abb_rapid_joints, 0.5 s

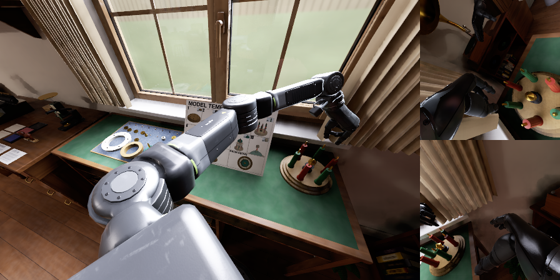R joints 70 50 -62 79 -78 41 -146, 628 -198 198, 1 80 -60, 100 -4 -4, 96, tips 15 -12 123, 21 106 124, 4 106 125, -13 107 122, -28 104 102. L joints 90 18 -73 41 102 -68 -66, 685 124 193, 23 5 -97, -19 98 1, 8, tips 16 -32 127, 25 -71 129, 6 -38 106, -10 -42 57, -22 -42 52. Torso joints 268. Base. Head 54 41. Camera 74 67 583, 40 61 -68, 80 -59 -5
T_ROB_R: MoveAbsJ [69.6,50.1,-62.1,78.6,-78.0,41.3,-145.7], vmax, fine, tool0;
T_ROB_R: g_MoveTo 96.0;
T_ROB_R: Set_thumb [15.0,-12.0,123.1];
T_ROB_R: Set_index [21.1,105.7,124.2];
T_ROB_R: Set_middle [4.0,106.2,125.3];
T_ROB_R: Set_ring [-12.5,106.7,121.6];
T_ROB_R: Set_little [-28.1,104.4,102.2];
T_ROB_L: MoveAbsJ [90.2,18.4,-73.5,40.5,102.1,-68.3,-66.2], vmax, fine, tool0;
T_ROB_L: g_MoveTo 7.9;
T_ROB_L: Set_thumb [16.1,-31.6,126.5];
T_ROB_L: Set_index [24.6,-71.0,129.4];
T_ROB_L: Set_middle [5.8,-38.0,106.4];
T_ROB_L: Set_ring [-10.1,-42.0,57.0];
T_ROB_L: Set_little [-21.8,-41.6,51.5];
Set_torso [268.0];
Set_base [0.0,0.0,0.0];
Set_head [53.7,40.9];

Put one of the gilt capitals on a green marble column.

T_ROB_L: g_MoveTo 71.4;
T_ROB_L: Set_thumb [14.7,12.4,123.3];
T_ROB_L: Set_index [15.3,-105.8,124.0];
T_ROB_L: Set_middle [6.6,-43.3,75.5];
T_ROB_L: Set_ring [-10.1,-38.7,64.0];
T_ROB_L: Set_little [-21.8,-39.9,57.1];
